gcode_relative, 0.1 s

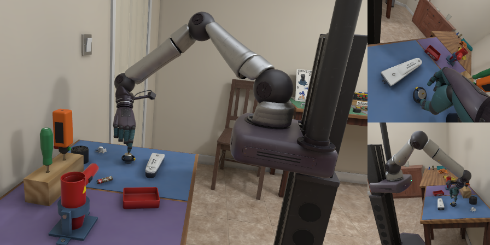R 521 11 67, -1 0 -100, -49 87 0, 24, tips 15 19 124, 15 74 125, 6 43 74, -10 40 66, -21 39 60. Base. Camera 96 907 463, 24 -93 -29, -96 -27 9

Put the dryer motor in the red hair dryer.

G91 G1 X0.1 Y0.6 Z-6.3 A0.0 B0.0 C0.0 S20.7
M100 (thumb) 0.4 3.0 -0.5
M100 (index) 0.7 -3.1 -0.4
